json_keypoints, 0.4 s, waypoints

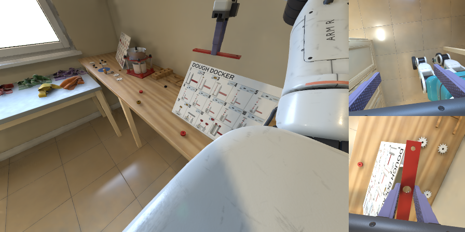R 407 -618 322, 0 0 -100, 18 -98 0, 32. L 256 270 308, 0 0 -100, 0 -100 0, 128. Base. Head -46 43. Camera 127 -60 469, 51 -52 -68, -72 -70 0
{"right": {"points": [406.5, -617.9, 442.0, 402.2, -592.3, 322.0, 411.3, -643.2, 322.0]}, "left": {"points": [256.3, 270.4, 428.3, 256.5, 196.3, 308.3, 256.4, 344.3, 308.3]}, "base": [0.0, 0.0, 0.000], "head": [-0.798, 0.750]}

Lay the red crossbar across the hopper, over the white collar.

{"right": {"points": [406.4, -617.3, 442.5, 404.6, -606.8, 322.5, 407.9, -626.6, 322.4]}, "left": {"points": [256.9, 270.5, 428.1, 256.9, 196.5, 308.1, 256.9, 344.5, 308.1]}, "base": [103.8, -0.1, -0.006], "head": [-0.797, 0.750]}
